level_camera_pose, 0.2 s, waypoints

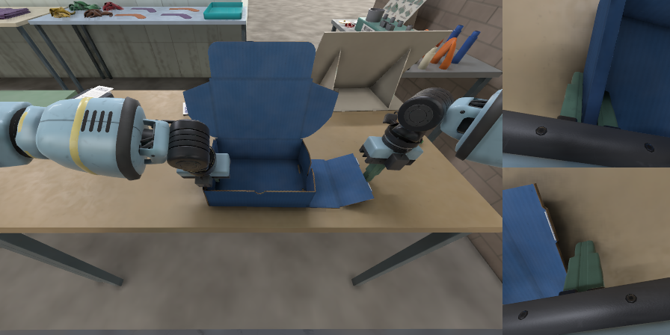R 323 413 333, -7 100 1, 100 7 0, 0. L -104 417 331, 2 92 40, 100 -1 -1, 10. Base. Head 0 49. Camera 1257, 0 75 66, 100 0 0
R581603333493600501600507500000 L474604333502592540600499499010 B500500500 E500500

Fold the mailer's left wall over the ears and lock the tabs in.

R581604334493600500600507501000 L474610333502591542600498499007
